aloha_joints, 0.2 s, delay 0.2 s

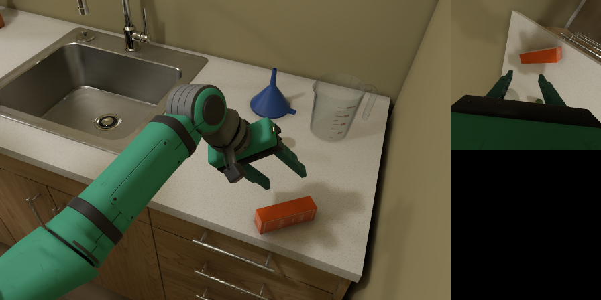R joints 13 78 -79 93 -126 70 -30, 732 421 102, 48 41 -77, -78 -20 -59, 71. Camera 808 -104 678, -26 67 -70, 93 38 2
[0.221, 1.360, -1.383, 1.630, -2.202, 1.225, -0.518, 0.56]

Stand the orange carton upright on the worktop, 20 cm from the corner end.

[0.288, 1.157, -1.241, 1.739, -2.364, 1.309, 0.161, 0.55]
